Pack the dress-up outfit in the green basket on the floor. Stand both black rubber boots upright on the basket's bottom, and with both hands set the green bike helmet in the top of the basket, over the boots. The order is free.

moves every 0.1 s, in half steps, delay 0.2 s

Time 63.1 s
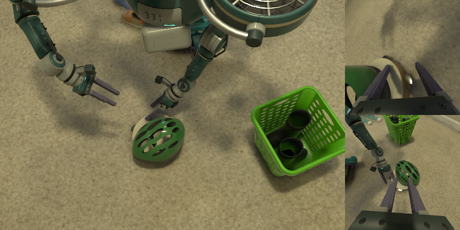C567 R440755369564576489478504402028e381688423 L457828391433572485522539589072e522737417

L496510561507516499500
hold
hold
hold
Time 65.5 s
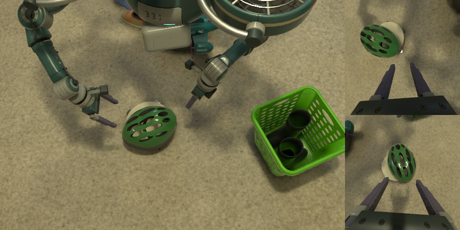C567 R435778364541591504503503400080e391696406 L505784378471596500558518579042e558734420

R483574477491476528500 L592456434487522473500e562434421
R482576479491476528500 L593460438487524473500e560432441
R483574480490476527500 L596468441487524476500e554436466
R483574483490478527500 L602474444487524479500e551440489
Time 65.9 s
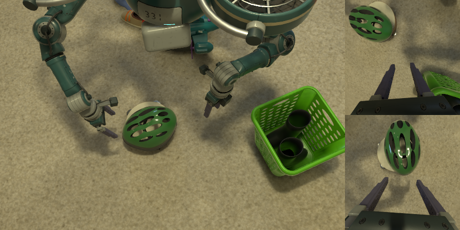C567 R431793359522597506519502402080e401702397 L522774364489599495573511568042e572724401

R487566484490480524500 L608482446486524480500
R492556491491484520500 L609490451484526482500
R496534496494488511500 L606494451484526482500
L599498455487522484500
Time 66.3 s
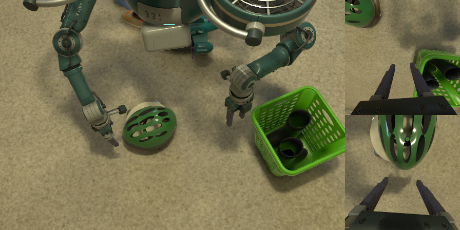C567 R428807356505600503534501406080e413710394 L542769353503599487584505554042e582712397

R496502499 L578508462490514490500
L554516472
L527514484
L510506496
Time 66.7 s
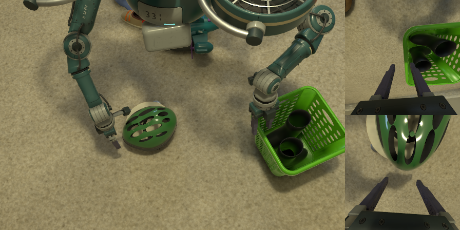C567 R428811355500600501539501408080e417713393 L561769344510597477591500541042e590699400

hold
hold
hold
hold
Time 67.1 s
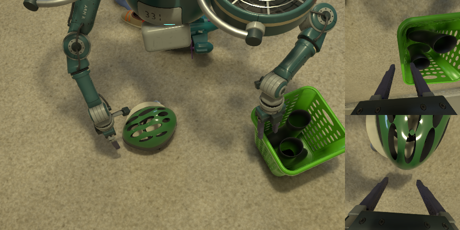C567 R427811355500600500539500408080e417713393 L565770342510597476591500541042e590698400

hold
L497502500
hold
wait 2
L501522499
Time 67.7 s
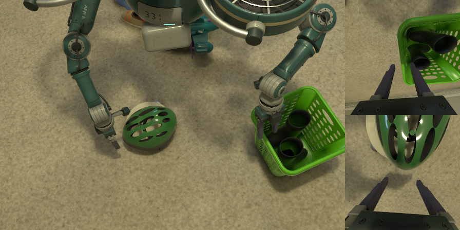C567 R427811355500600500539500408080e417713393 L564771342510597476591500541042e590699400

L504546496
L503562494
L503560494500500500465
L501554496
L501544499
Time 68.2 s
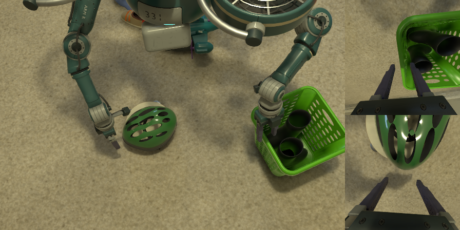C567 R427811355500600500538500408080e417713393 L565776342510597477591500541042e588704400

L501524499
hold
hold
hold
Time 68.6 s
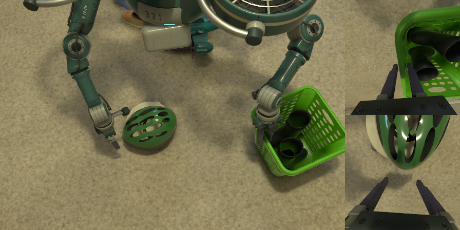C567 R427811355500600500539500408080e417713393 L565786341510597477591500541022e585709400

L499502499
hold
hold
L489496497
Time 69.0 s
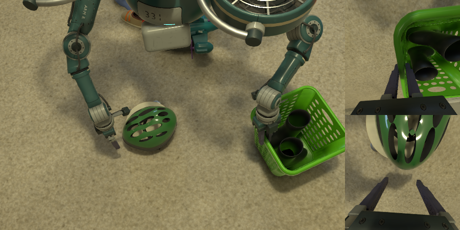C567 R427811355500600500539500408080e417713393 L565786341512597477591499541016e585710400

L475494494e492512500
L451494490e479526493
L434496487e467534487
L419498484
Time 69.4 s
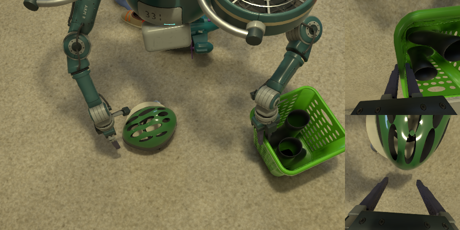C567 R428811355500600500539500408080e417713393 L564786341512597477591498541016e584711400

L417500484
L418500486
L418500486
L418500486
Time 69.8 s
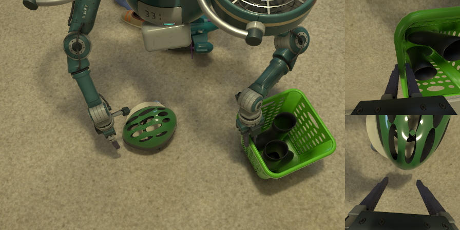C567 R427811355500600500539501408080e417712394 L551785339513597477591497541016e576718396

L418500486
L417500484
L417500484e456504465
L417502484e460494457
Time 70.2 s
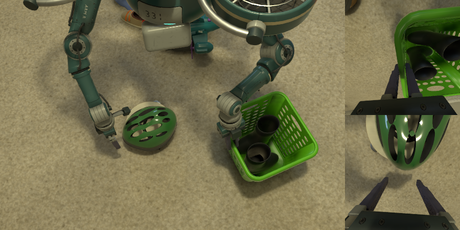C567 R428811355500600500539500408080e417712394 L536785336513597478591497541016e565723390

L418500486e460488455
L421500486e458488460
L425500487e459486465
L439504490e466486472
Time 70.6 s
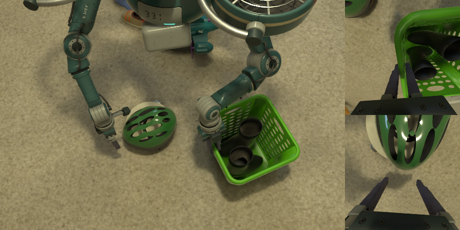C567 R428811355500600500539500408080e417713393 L520786333513597478591497541016e555723381

L455506491497500506526
hold
L489502497
R500500500
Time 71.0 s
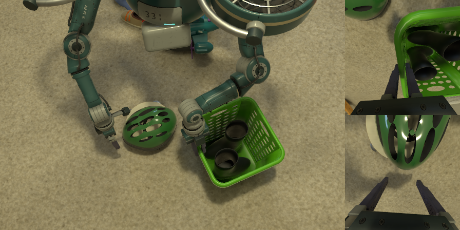C567 R427811355500600500539500408080e417712394 L509786331513597478591497541016e547721375

hold
hold
hold
hold
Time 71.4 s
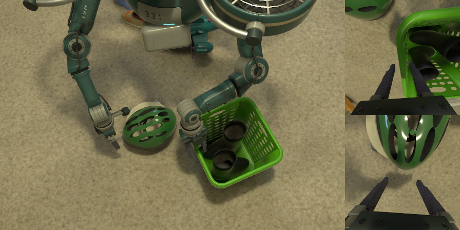C567 R427811355500600500538500408080e417713393 L507786331511597477591500541042e547721375

hold
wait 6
L503500500
hold
hold
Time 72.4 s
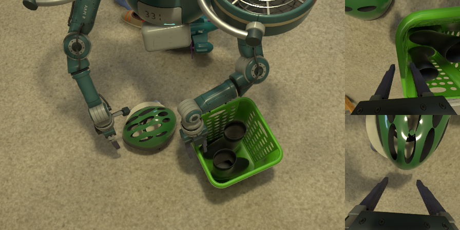C567 R427811355500600500539500408080e417713393 L507787331511597476591500541042e547721375

hold
L499472501
L496444504500500500538
L496418507501498501500e516470476
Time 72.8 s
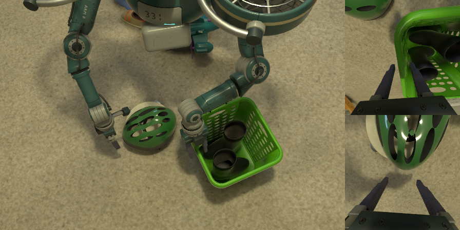C567 R427811355500600500539500408080e417713393 L508786331511597476591500541042e547721376

L494414514504494501500e514462469
L491424528510484504500e506468475
L487442541516472507500
L482464555518466510500
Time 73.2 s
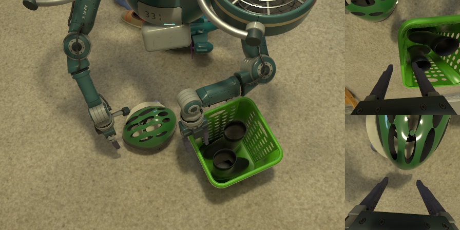C567 R427811355500600500538500408080e417713393 L507771333510597478590501543059e550716372

L479478566520464511500
L479492572518464513500
L481502572518464513500
L481512572517466514500
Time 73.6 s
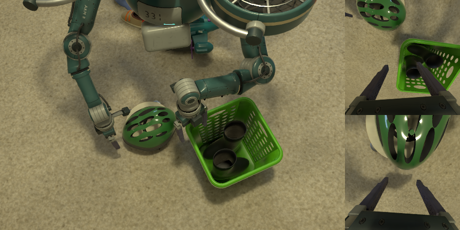C567 R427811355500600500538501408080e417713393 L503764344507599491578500562080e549715371

L481518569516466516500
L481526566514464517500e514536542
L483530565514464517500e517536548
L483534562511464517500
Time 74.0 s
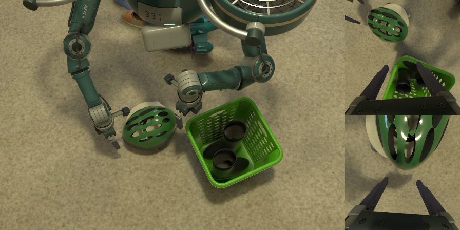C567 R427811355500600500539500408080e417713393 L499766358497600502562500579080e550720376

L484538558510466518500
L486542554508466520500
L487544552508466520500
L489548548506464520500
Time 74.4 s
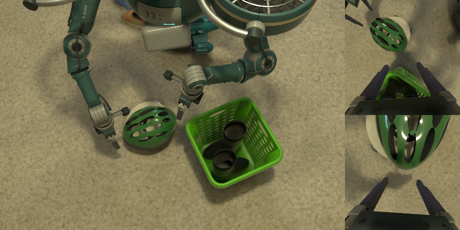C567 R427811355500600500539501408080e417713393 L496773369484598507541500591080e554727386

L487550544506466520500
L489554540504466521500
L490556533504466521500
L493560527501464521500
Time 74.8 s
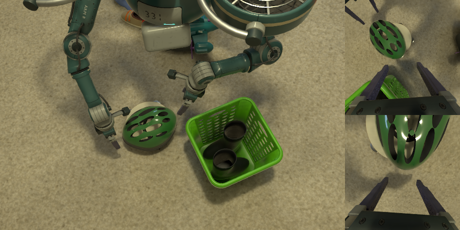C567 R427811355500600501539501408080e417713393 L493783379469595506518500598080e561730398

L493562518499464521500
L494564511499464521500
L494564503497466523500
L496564493496466521500
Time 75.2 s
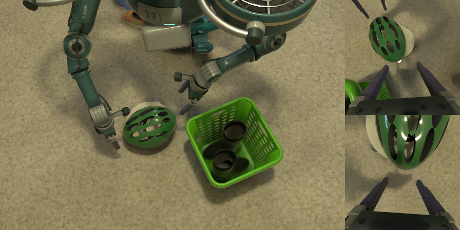C567 R427811355500600501538501408080e417713393 L492795383456590497494500600080e565731411

L497562483494466520500
L496554479494468517500
L497546477494472514500
L497528486496482510500
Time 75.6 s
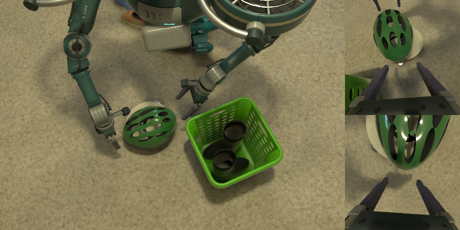C567 R427811355500600500538501408080e417713393 L491808382446583484472500596080e564731419

hold
hold
hold
R516510501 L490512496
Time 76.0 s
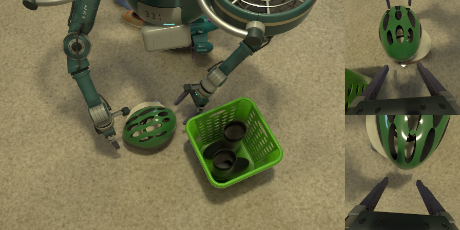C567 R427811355500600500539500408080e417713393 L491812380443579477462500592080e561733421

R530520504500502500500 L479524490
R540526509 L470528487
R537522509 L473520487
R531514509 L476512490
R525506509 L480506491
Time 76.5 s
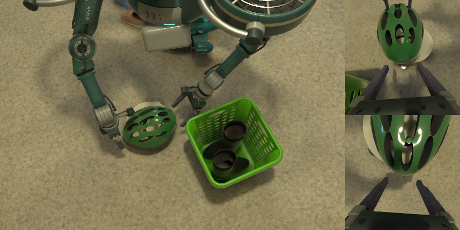C567 R431814356500600501538501407080e421715394 L488815379443579477462500592080e557735419

R520502509 L483502494
R518500507 L482498493
R518500507500500497500
R517496506 L482492493
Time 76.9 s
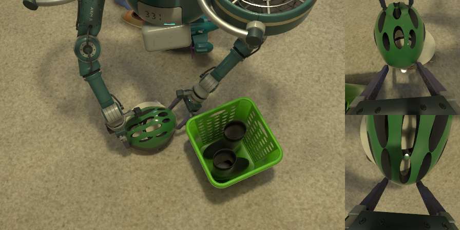C567 R436816357499600500538500407080e424716393 L484818377444579477462500593080e553736418

R517488506 L482482493
R517480506 L482472493
R517474506 L482464493
R518474507 L483466491
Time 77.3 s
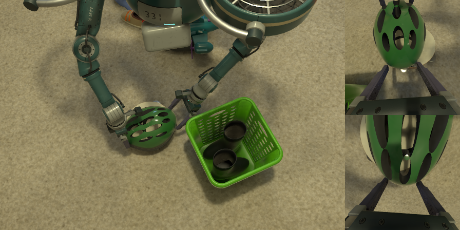C567 R436815357498600499538500407080e423715393 L484817377445580478462500593080e552736418

R518480504 L483474491
R520490506 L484484493
L484490493
hold
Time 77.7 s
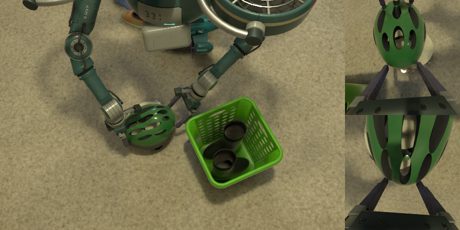C567 R436811357497600499538500407080e418711392 L484813377445581478462500593080e554736420

hold
R524476518503504492500e477476494 L493466499499504504500
R531450531504508487500 L501440507499508501500
R534430542504512484500 L506422511500512500500
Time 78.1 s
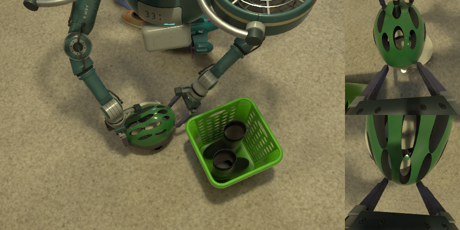C567 R436810358497600499538500407080e418711392 L484812377445581478462500593080e554736420

R532424550507516482500 L504416516500516497500
R531420551507518479500 L501412513501518496500
R532416547507518479500 L503410508501518496500
R535416538506516477500 L504412501501516496500
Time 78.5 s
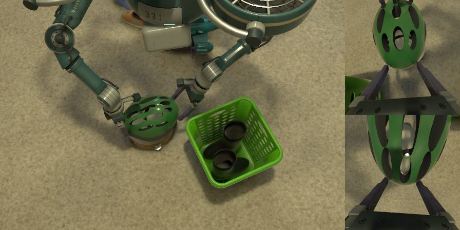C567 R439797365503600501530500404080e408702392 L488798380448583483470500595080e561733422

R540416531506516477500 L507412496500516497500
R545418523506518477500 L511412489501516499500
R551418514506518477500 L517412480501518499500
R559422503506518477500e492470503 L524416470500518497500
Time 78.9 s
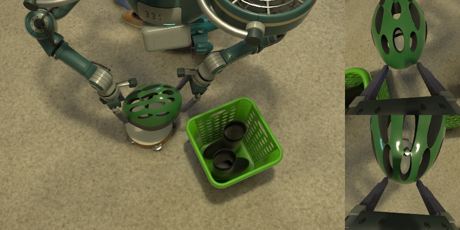C567 R442781371513599502519499402080e397693397 L493783381452587491481500598080e567730418

R565430492503516477500e499472496 L528426460500518497500e516478445
R574440483503516477500 L535436451500518497500
R579448475503516477500 L541446445500518497500
R586458470501516476500 L547458442500518497500
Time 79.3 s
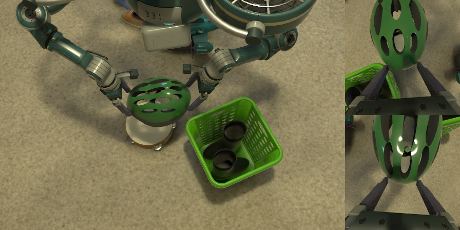C567 R449767371522598501507499400080e394686399 L501768375458591497493500600080e572725407

R589468465500516477500 L548468438499516499500
R593478463499516476500 L551476438499516499500
R595484462499516476500 L551484438499516499500
R596490463499516476500 L552492439497518497500
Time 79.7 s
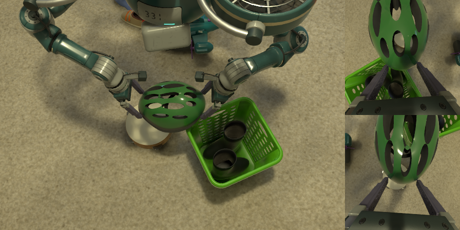C567 R462761365531595499496500400080e398685394 L513761363464593502504499600080e577718397

R598494462497516477500 L554498441497518497500
R599500466497516477500 L554502444497518497500
R600502468494516477500 L555506448497518497500
R602506469494518477500 L555510451497518497500
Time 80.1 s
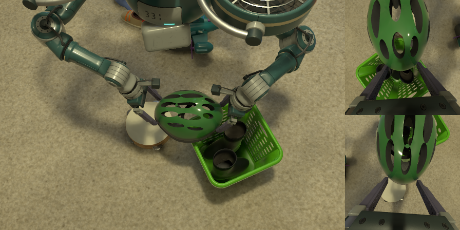C567 R474760359538592495486500401080e405688389 L525759352469595505514499599080e579712391

R603506471494516477500e558528479 L558514453497518497500
R605508472494518477500e561528482 L558516456499518496500
R605508475493516476500 L558516459499518496500
R603508476493516479500 L557514466497516497500
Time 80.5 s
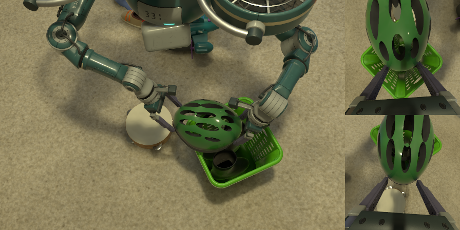C567 R492763354546588487474500404080e415693385 L542761340477597507526499597080e579708387

R600504476493512482500 L557514472499514499500
R589498479494508486500 L550510482
R576494480 L537506489
R552490485 L514502497
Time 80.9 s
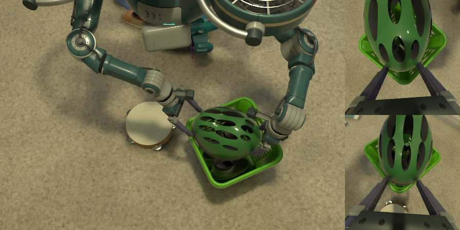C567 R508766351552583481465500406080e427698383 L556764333483598507534499594080e578706383

hold
hold
hold
R518492493 L482502507501502507500
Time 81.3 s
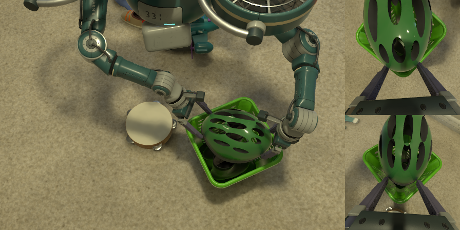C567 R514766349552583480464500407080e434699382 L562764331483598507535499594080e578704382

R521492493
R521494493 L483504506
R518510493 L482520507
R517530494 L480540506
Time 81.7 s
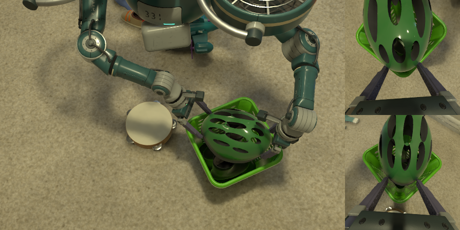C567 R514766349552583480465500406080e434699382 L562764331484598506535500594080e578704383

R517542494 L479552507
R517544494 L482554507
R520538494 L482548507
R520530494 L482540507
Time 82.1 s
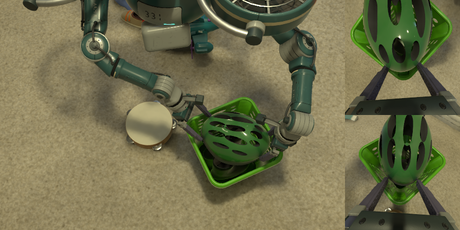C567 R513773349552583480465500406080e435703383 L562771331483598506534500594080e577706383

R518520493 L480530506
R518514493 L480524506
L480514506
R517500494
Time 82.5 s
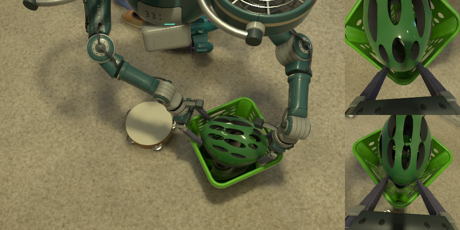C567 R514780349553583480465500406080e438707385 L562778331483598506534500594080e575709382

hold
L477506508
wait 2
R508496500 L484506507
R503496503 L490506504
R497496503 L496504501
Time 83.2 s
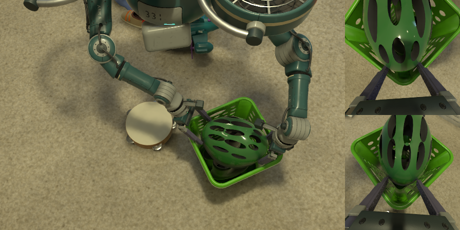C567 R514780349553582479465499406080e438708386 L562778331483598506535500594080e574709382

R493492504 L503496500
R483474506 L511474497
R475452508 L521450493e508484497
R469436511 L525432489
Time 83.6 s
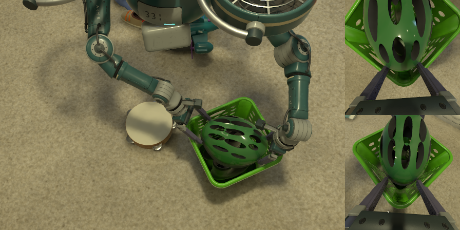C567 R513780349555581479464500407080e436708386 L562779331481598507536500593080e574709381

R465426513e445454490 L527424487
R463426514e446450491 L528422489
R466426514 L528424489
R473440513 L525436492
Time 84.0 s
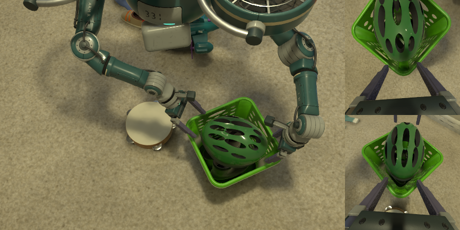C567 R509770351555581478464500407080e426702384 L566769329480598507535500594080e576705380

R480454508 L517452494
R487476504 L510474499
R494490503
L500500500
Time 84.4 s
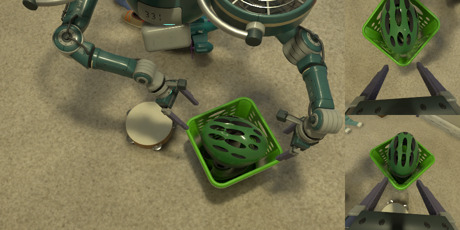C567 R502756354555581478464500407080e418694384 L571754327480598507535500593080e577699378

hold
hold
R470496504500508500500 L487506524501492504462
R436490510499516499500 L473512549503482511500
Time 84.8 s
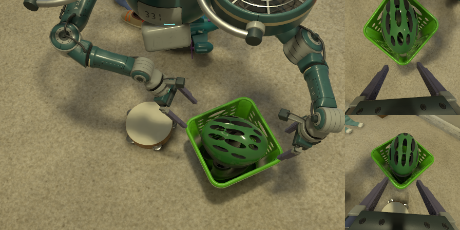C567 R501755354555581479464500407080e417693384 L572753327480598507536500593080e577699378

R404482517499524499500 L462514572506472517500
R394480521500526497500 L459514578506470520500
R405480515501524499500 L463508568506474517500
R426482508500518500500 L473504552503480514500
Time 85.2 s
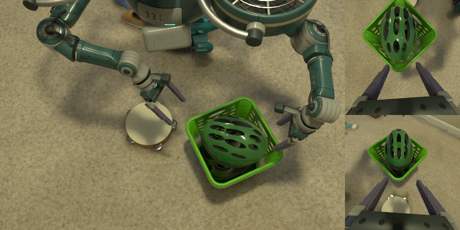C567 R489752356553580472454500411080e408693389 L567755336473596506523500597070e583700386

R441484503500516500500e457484540 L479500541503484511500
R441484503499516499500e456478544 L480502540503484511500
R429482508499518499500e453478555 L472504548501482513500e511514557
R417478513499520499500 L467506558501478516500e500550576
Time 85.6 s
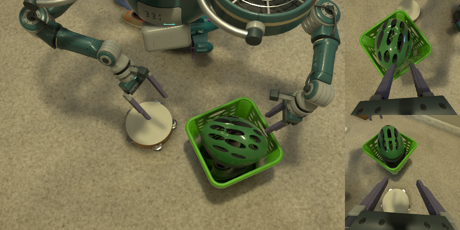C567 R474749358549580465442500418080e395690399 L562756347464593504510500599042e591695398

R405476515500522500500 L469508568500474517500
R392472517500526500500 L466510573500472517500
R385472518499528499500 L465516575499470518500
R381478522499530499500 L459524572499470518500
